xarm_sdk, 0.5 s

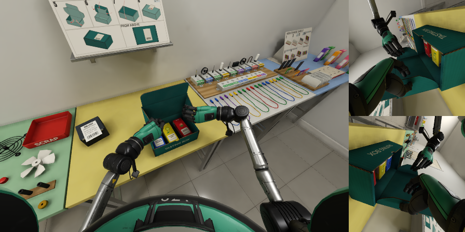R 486 -70 1023, 77 55 -33, -56 83 6, 32, tips 14 18 125, 21 64 124, 4 66 124, -13 67 122, -27 69 109. L 409 99 1025, 92 20 -33, -24 97 -7, 21, tips 15 -32 122, 23 -68 124, 6 -68 123, -10 -43 55, -22 -42 51. Base. Head 0 48. Camera 85 -1 1447, 66 0 -75, 0 -100 0
right.set_servo_cartesian([485.5, -70.3, 1022.6, 169.9, 70.2, -155.4])
right.set_gripper_position(286)
right.move_thumb(14.4, 17.7, 124.5)
right.move_index(20.9, 63.6, 123.7)
right.move_middle(3.8, 66.3, 124.2)
right.move_ring(-12.7, 66.6, 122.0)
right.move_little(-27.1, 68.8, 109.5)
left.set_servo_cartesian([409.4, 99.5, 1025.5, -168.1, 70.5, -155.1])
left.set_gripper_position(186)
left.move_thumb(15.3, -32.0, 121.9)
left.move_index(22.8, -67.6, 123.7)
left.move_middle(6.1, -68.3, 123.5)
left.move_ring(-10.4, -43.2, 55.2)
left.move_little(-22.1, -42.1, 50.5)
base.move(0.0, 0.0, 0.0)
head.move(-0.1, 48.1)

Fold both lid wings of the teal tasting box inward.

right.set_servo_cartesian([500.0, -72.8, 1014.9, 172.1, 71.9, -155.4])
right.set_gripper_position(152)
right.move_thumb(16.1, 30.7, 121.8)
right.move_index(20.9, 59.0, 122.6)
right.move_middle(3.8, 61.9, 123.2)
right.move_ring(-12.7, 65.5, 122.0)
right.move_little(-27.1, 68.6, 109.5)
left.set_servo_cartesian([417.4, 111.9, 1019.5, -168.9, 72.0, -153.4])
left.set_gripper_position(96)
left.move_thumb(16.5, -40.6, 119.7)
left.move_index(22.8, -63.6, 123.7)
left.move_middle(6.1, -64.3, 122.5)
left.move_ring(-10.6, -43.6, 54.9)
left.move_little(-21.7, -42.1, 50.6)
base.move(0.0, 0.1, 0.0)
